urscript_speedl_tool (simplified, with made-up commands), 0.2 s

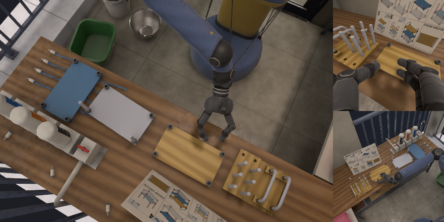R 190 999 190, -7 62 -78, -100 0 9, 43, tips 0 -33 176, 15 32 178, -15 32 178. Base. Camera 1112, 0 96 28, 100 0 0

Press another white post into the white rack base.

speedl(in_tool([0.017, -0.240, 0.037, 0.19, 0.65, -0.13]), a=5)
rq_move(182)
set_thumb([0.000, 0.000, 0.000])
set_index([0.000, 0.000, 0.000])
set_middle([0.000, 0.000, 0.000])
set_base([0.000, 0.000, 0.00])
